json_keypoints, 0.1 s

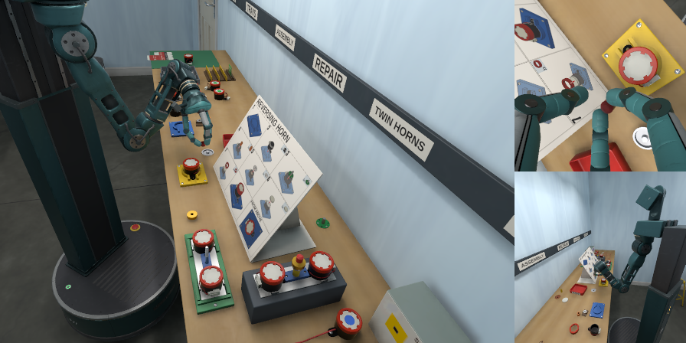R 369 167 121, 42 -24 -88, -76 43 -48, 21, tips 0 -24 153, 14 8 154, -14 8 154. Base. Camera 885 -568 685, -31 73 -60, 89 45 8
{"arm": {"points": [319.0, 195.8, 226.4, 384.9, 158.3, 131.1, 353.6, 176.0, 111.3], "thumb": [0.0, -23.7, 152.9], "index": [14.3, 8.3, 154.2], "middle": [-14.0, 8.1, 154.1]}, "base": [0.0, 0.0, 0.000]}

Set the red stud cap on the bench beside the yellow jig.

{"arm": {"points": [350.2, 144.2, 214.8, 404.3, 106.1, 113.9, 385.0, 119.2, 102.0], "index": [11.2, 6.8, 153.0], "middle": [-10.9, 6.6, 152.9]}, "base": [0.0, 0.0, 0.001]}
